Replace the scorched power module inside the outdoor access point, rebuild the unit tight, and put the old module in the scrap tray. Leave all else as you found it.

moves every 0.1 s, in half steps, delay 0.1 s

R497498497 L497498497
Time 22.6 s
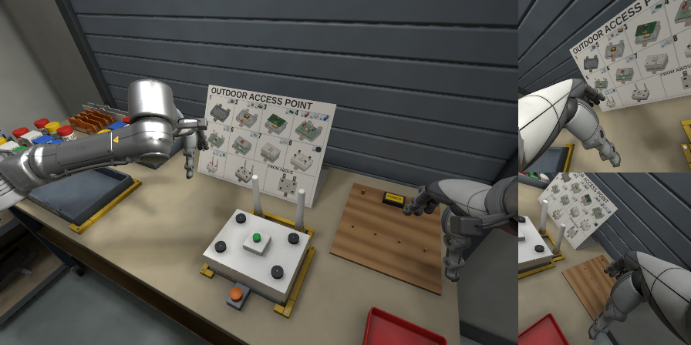C540 R564593311499600500507500600104t509490633i525612635m507613635r489613631e563495214 L453601385500600500494500400104t509510633i525388635m507387635r489387631e368574338

R497492497 L497492497
R499478499e502482504 L499478499e503482500
R499462499e503466506 L499462499e503466500
R498450496e503458503 L498450496e503456500
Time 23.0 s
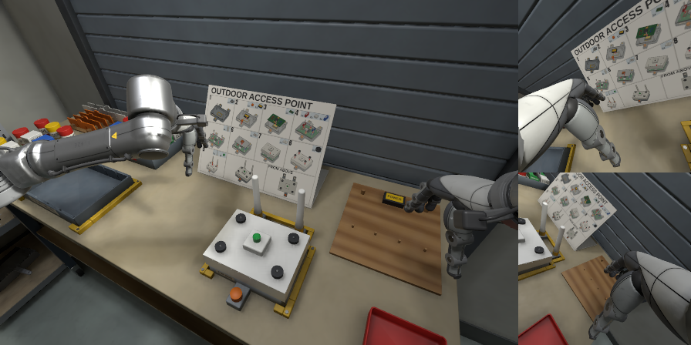C540 R564590312499600500507500600104t509490633i525612635m507613635r489613631e563494214 L453598385500600500494500400104t509510633i525388635m507387635r489387631e368573338

R497448494e500458500 L498450496e503454500
R497452497e502458504 L499452499e503456500
R499462499e505460510 L497462500e501462499
R499478499e509468514 L499478499e501474499
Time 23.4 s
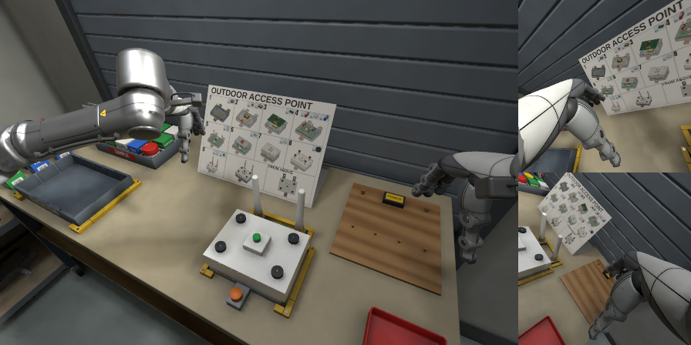C540 R564580311499600500507500600104t509490633i525612635m507613635r489613631e563484213 L453588385500600500494500400104t509510633i525388635m507387635r489387631e368563338

hold
hold
hold
hold
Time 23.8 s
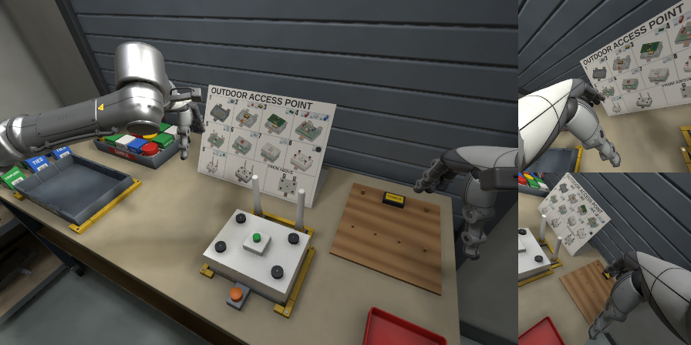C540 R564578312499600500507500600104t509490633i525612635m507613635r489613631e564480214 L454587385500600500494500400104t509510633i525388635m507387635r489387631e368559338

hold
B499503495
B494511482
B489522465
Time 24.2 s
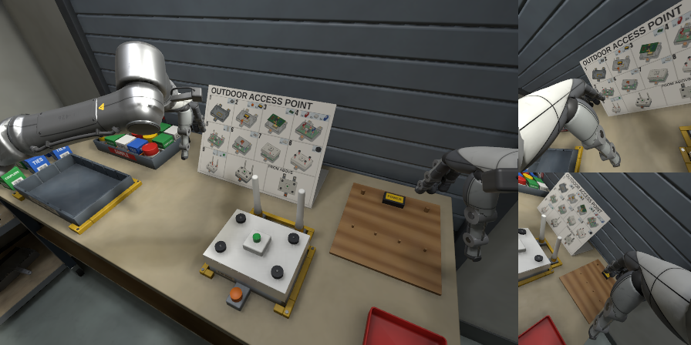C540 R564579310499600500508501600104t509490633i525612635m507613635r489613631e563480213 L455587385500600500493500400104t509510633i525388635m507387635r489387631e368559338

L491494492 B485531450
B483537441
B482538440
B484534447
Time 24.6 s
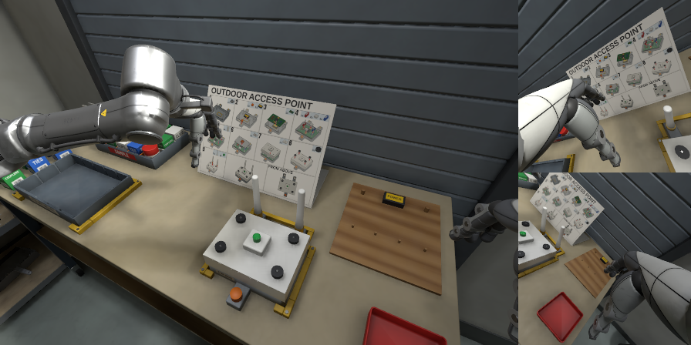C540 R562578283499600500523500597104t509490633i525612635m507613635r489613631e548480191 L465586374500600500477500403104t509510633i525388635m507387635r489387631e372559342

B488525459
B493514475
hold
hold
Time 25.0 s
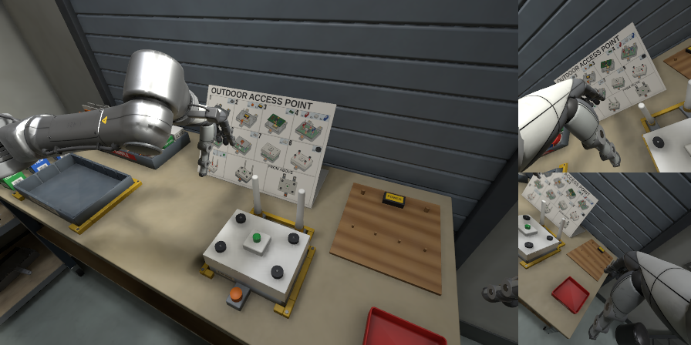C540 R558578267500600500534500594104t509490633i525612635m507613635r489613631e533480173 L472586367500600500467500406104t509510633i525388635m507387635r489387631e377559345

hold
hold
hold
hold
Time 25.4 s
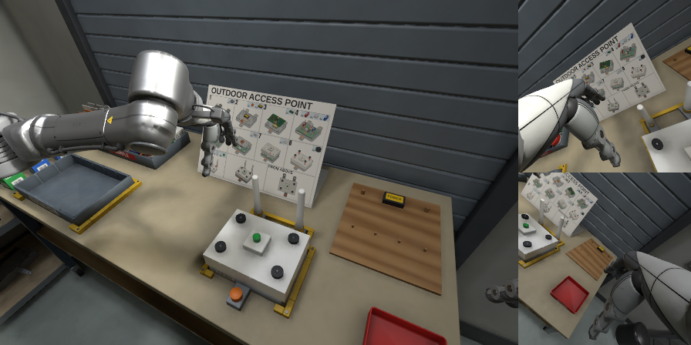C540 R559578267499600500533500594104t509490633i525612635m507613635r489613631e533480173 L473586368500600500467500405104t509510633i525388635m507387635r489387631e377559345

hold
hold
hold
hold
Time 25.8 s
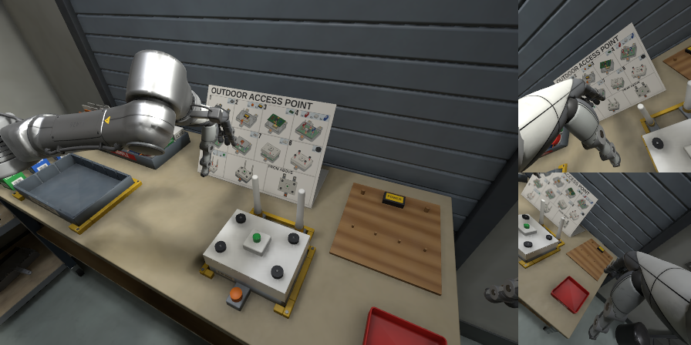C540 R559578267499600500533500594104t509490633i525612635m507613635r489613631e533480173 L472586368500600500467500405104t509510633i525388635m507387635r489387631e377559345

hold
Li498500500m499513501r500507501
Li495500500m498546486r499535497
Li493500500m499558464r499565471
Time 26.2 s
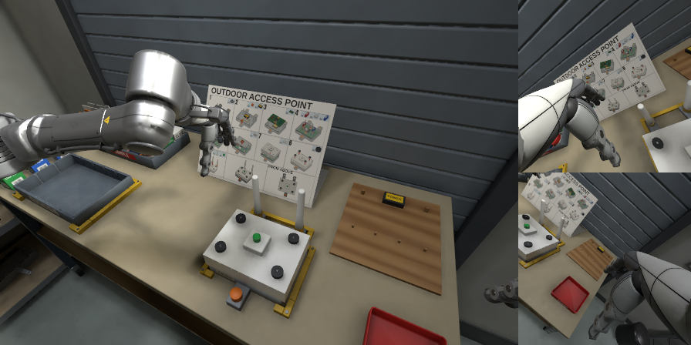C540 R559578267499600500533500594104t509490633i525612635m507613635r489613631e533480173 L472586368500600500467500405102t509510633i524387635m506396636r489391632e377559345

Li494500500m501547451r500557448
Lm502521463r500531446
Lm501506483r501507472
Lm501502493
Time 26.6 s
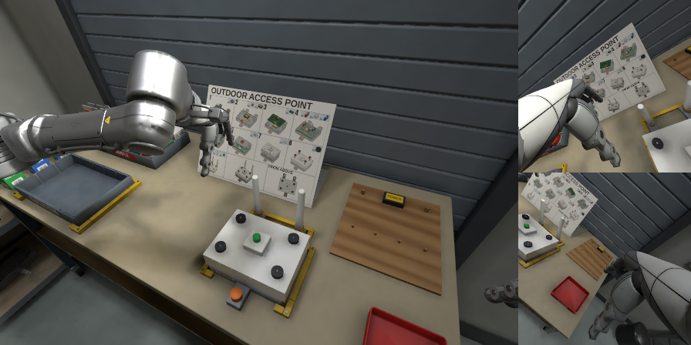C540 R559578267499600500533500594104t509490633i525612635m507613635r489613631e533480173 L472586368500600500467500405073t509510633i517388634m506453586r488457578e377559345

Lm500500495r501500496
hold
Ri499500500m500496500
Ri497500500m499475496r499483501
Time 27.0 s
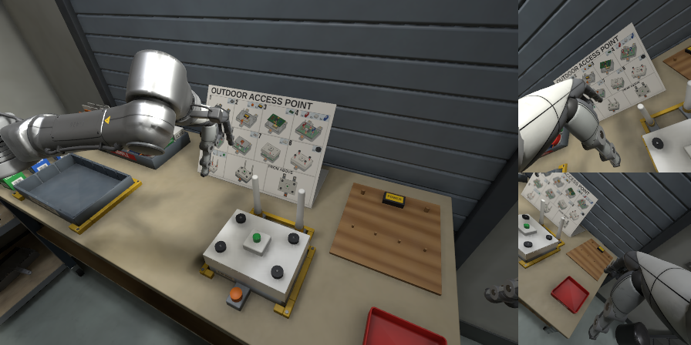C540 R559578267499600500533500594104t509490633i525612635m507613635r489613631e533480173 L472586368500600500467500405073t509510633i517388634m507453580r489457572e377559345

Ri494500500m499446477r499454491
Ri493500499m500443458r500434460
Rm501465454r501451443
Rm501487472r502479453
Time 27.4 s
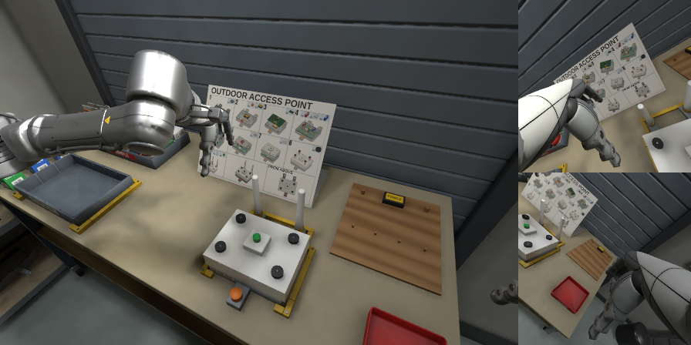C540 R559578267499600500533500594076t509490633i518612634m505553603r488552607e533480173 L472586368500600500467500405073t509510633i517388634m507453580r489457571e377559345

hold
Rm500499494r501500493
hold
Rr500500499
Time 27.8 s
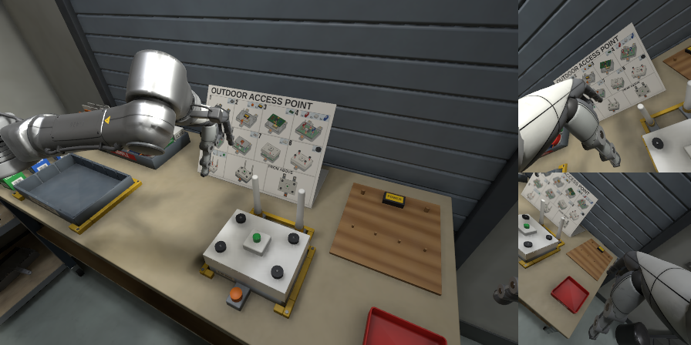C540 R559578267499600500533500594074t509490633i517612634m506547583r490543572e533480173 L472586368500600500467500405073t509510633i517388634m507453580r489457571e377559345

hold
R494496503501498499500
R492492512504494498500
R489490520507490498500e514510502
R488486527508486497500e517512505
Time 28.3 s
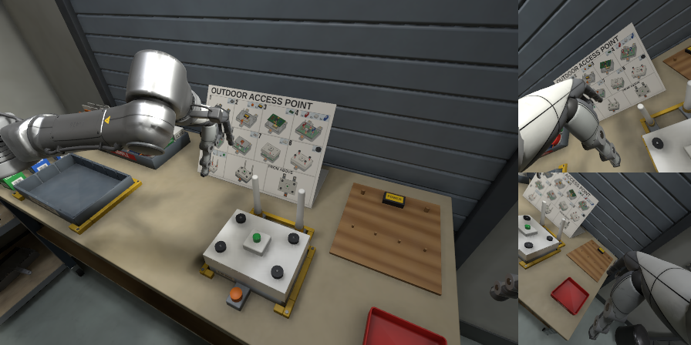C540 R559578268500600501531499595074t509490633i517612634m506547581r490543572e533481173 L472586368500600500467500405073t509510633i517388634m507453580r489457571e377559345

R484484535513482495500e521516503
R482480540517480494500e524522501
R482476546517480491500e528526502
R481472550518478489500e533530503
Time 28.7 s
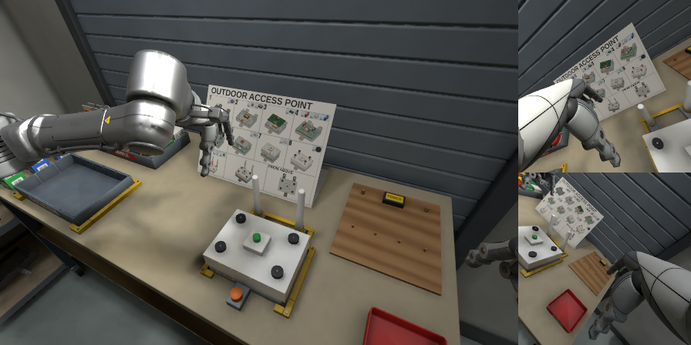C540 R556574276503599510519490598074t509490633i517612634m506547581r490543572e537483173 L472586368500600500467500405073t509510633i517388634m507453580r489457571e377559345

R482466554522476488500e533534506
R484464556522476485500e537536504
R484464556522476482500e540540507
R488462554523478481500e539544509
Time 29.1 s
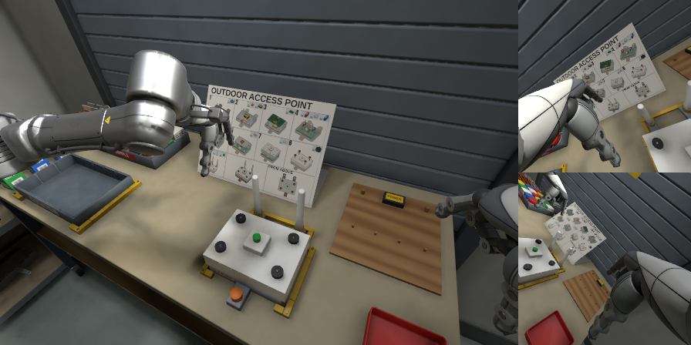C540 R553568289509596525500475597074t509490633i517612634m506547581r490543572e543490173 L472586368500600500467500405073t509510633i517388634m507453580r489457571e377559345

R489464553522480479500e540546510
R492464550522480477500e540548513
R492468547519482474500e540550516
R492474544516482474500e542552520
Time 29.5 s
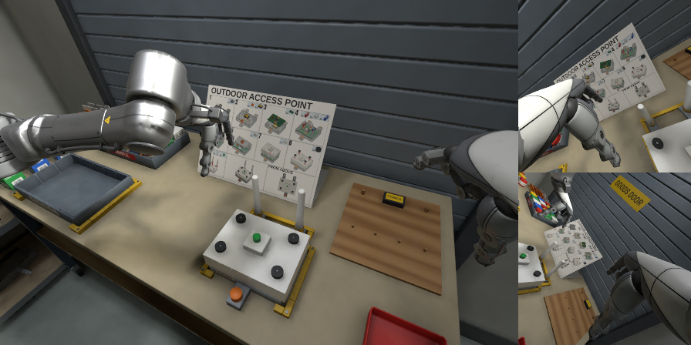C540 R552560302518589541480462590074t509490633i517612634m506547581r490543572e550498175 L472586368500600500467500405073t509510633i517388634m507453580r489457571e377559345

R490482540512482473500e542554523
R489486536507482471500e539554525
R484492532505482472500e536554528
R481500529502480472500e534554531
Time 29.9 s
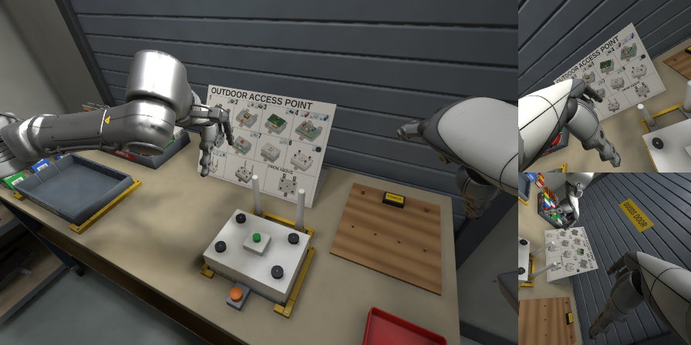C540 R551556311528581552460461583074t509490633i517612634m506547581r490543572e558508179 L472586368500600500467500405073t509510633i517388634m507453580r489457571e377559345

R477506528499480472500
R473514526495480476500
R467522527489478482500
R461532524481480491500e535580565
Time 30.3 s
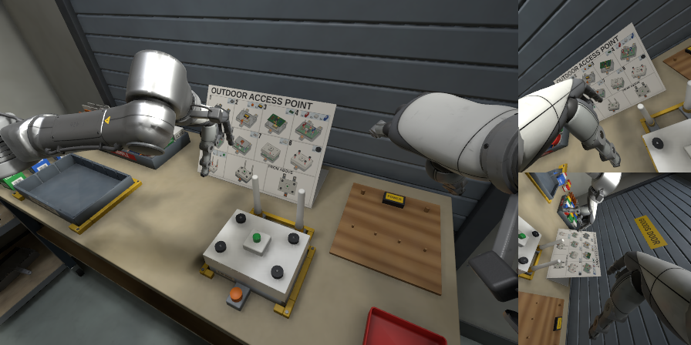C540 R547557318535576555441472576074t509490633i517612634m506547581r490543572e565519186 L472586368500600500467500405073t509510633i517388634m507453580r489457571e377559345

R457540517473486502500e532594577
R459544506465494514500e527598574
R462540497463500523500e517590573
R463534487463500523500e509580566
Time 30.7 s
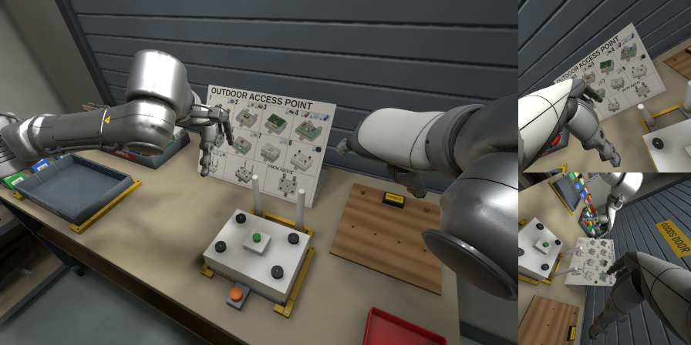C540 R539567322528586543433485573074t509490633i517612634m506547581r490543572e571537201 L472586368500600500467500405073t509510633i517388634m507453580r489457571e377559345

R465528481464500521500e502572562
R467522477467498521500e498564555
R468518476470498518500e495560550
R472512477474496517500e493550546
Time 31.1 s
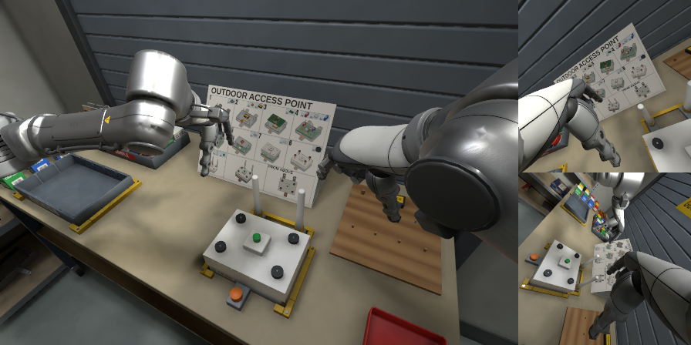C540 R531574318512597519434493575074t509490633i517612634m506547581r490543572e572553213 L472586368500600500467500405073t509510633i517388634m507453580r489457571e377559345

R478508480478494512500e494538536
R481506482483494509500e493534531
R485502486489496506500e492526526
R490500490493498502500e496514516
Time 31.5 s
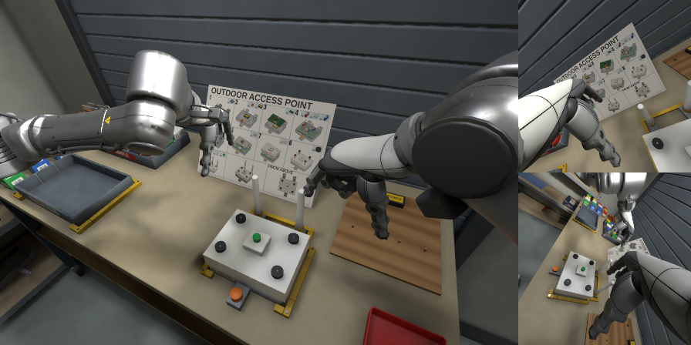C540 R526577313501600503432499573074t509490633i517612634m506547581r490543572e571562219 L472586368500600500467500405073t509510633i517388634m507453580r489457571e377559345

R494498495497500500500
hold
hold
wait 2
R496498499
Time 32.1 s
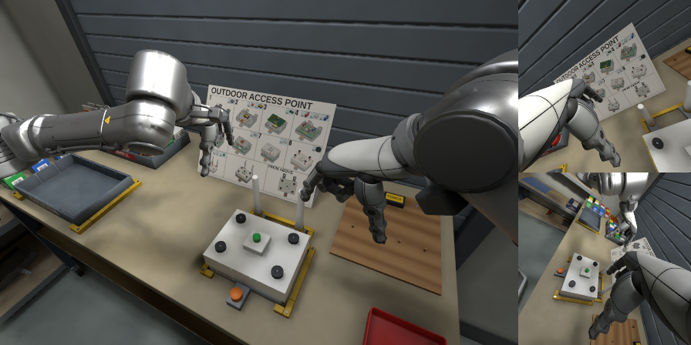C540 R525577312500600500431500573074t509490633i517612634m506547581r490543572e571563221 L472586368500600500467500405073t509510633i517388634m507453580r489457571e377559345

R494496497
hold
hold
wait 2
R493506504t501504501i500492502 L496502493500510500500t500496500i499507501
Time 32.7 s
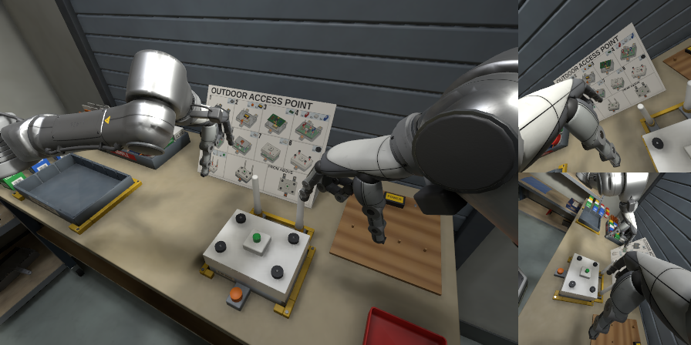C540 R524577311500600500431500573074t509490633i517612634m506547581r490543572e571563221 L472586368500600500467500405073t509510633i517388634m507453580r489457571e377559345

R488518516t501507501i499489502 L497504486500520500500t501493501i499510501
R479536532t502510500i500487501 L497508483500528500500t502490501i500512501
R473554546500500500500t502510500i500489500 L496510480500534500500t502490500i500510500
R469566556t502510500i500490500 L495510479499538499500t502489500i500510500
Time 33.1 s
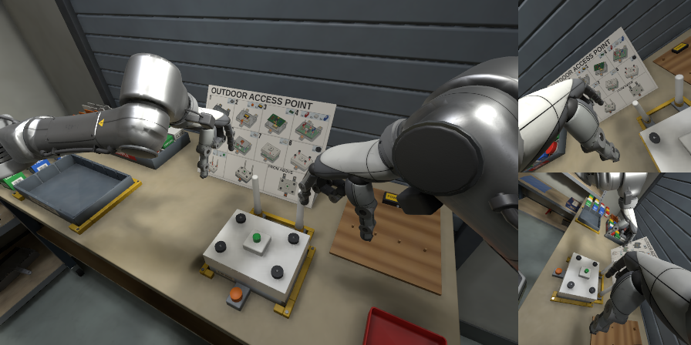C540 R522581315500600500431500573061t510497634i516601636m506547581r490543572e570566225 L472587365499600500455500411061t510503634i516398635m507453580r489457571e374560345

R465570561t502510500i500490500 L496510477499538499500t502490500i500511500
R465572561t502511500i500489500 L495508479500536500500t502490500i500511500
R467574559t502511500i500489500 L495508476499536499500t502490500i500511500
R473574546t502511500i500495500 L496510477499536499500t502490500i500505500
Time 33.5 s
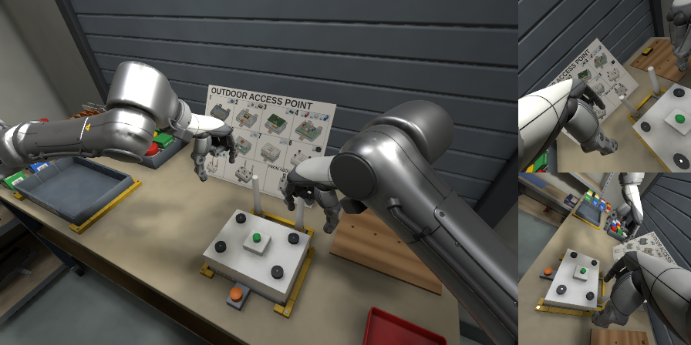C540 R516596328500600499431500573042t512510634i516588636m506547581r490543572e565576236 L472590361499600500432500427041t512490634i516412635m507453580r489457571e368562345

R480570530t502509500i500495500 L496510477499536499500t502490500i500505500e479502499
R489554515t499502500i500493499m500500499r500500499 L496508477499536499500t500499500i501505500
R494534503t501518496i503476494m500500497r500500497 L496510477500538500500t501483497i503523495m500500498r500499498
R497514500t500498500i500499500m500499500r499500500 L496510477500538500500t500502500i500502500m500500501r500499500
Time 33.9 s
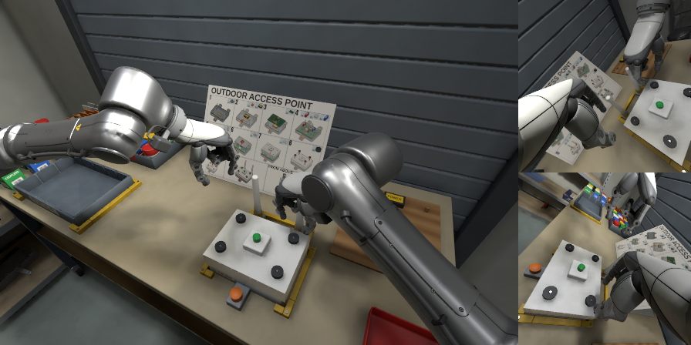C540 R512611336500600499431500573027t514521634i517580635m507547580r490543571e560585241 L472593356500600500415500448027t514479634i517419635m507453580r489457571e363563345

R497504500500500500500t500499500m500500501r500500501 L496510477499536499500t500500501m500500501
Rt499494502 L496510477499536499500t499505501m500500501r500501501
L495510479499536499500
L495508479500536500500
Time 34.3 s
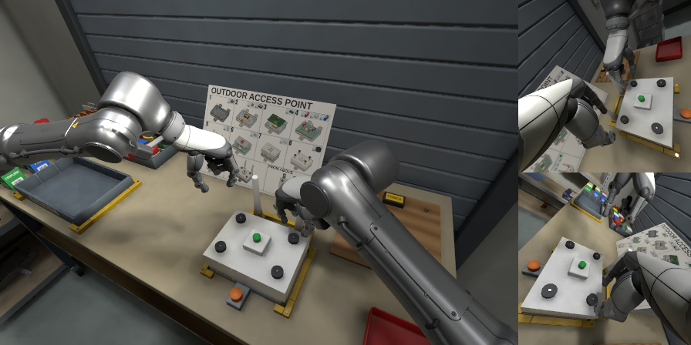C540 R512614337500600500431500573024t514522634i517578635m507547580r489543571e559586241 L472595352500600500403500474024t514478634i517422635m507453580r489456571e360564345

L496508477500536500500
L496508477499536499500
L498510479499536499500
L498510479500536500500
